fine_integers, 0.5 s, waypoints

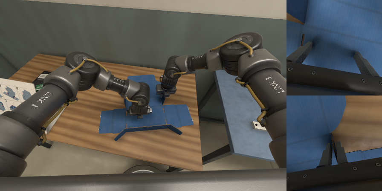R 594 -144 51, 21 1 -98, 5 -100 0, 13. L 491 12 17, 35 3 -93, 7 -100 0, 109. Base. Head -2 53. Camera 120 -2 695, 60 -2 -80, -3 -100 0
59357,-14428,5092,-31153,-731,-3338,1314,49067,1155,1735,-30740,-1107,-5634,10949,0,0,0,-276,9332

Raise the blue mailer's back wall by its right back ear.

59504,-14464,4916,-31140,-731,-3359,460,49096,1257,543,-30614,-1065,-5400,11000,3,1,-6,-281,9331
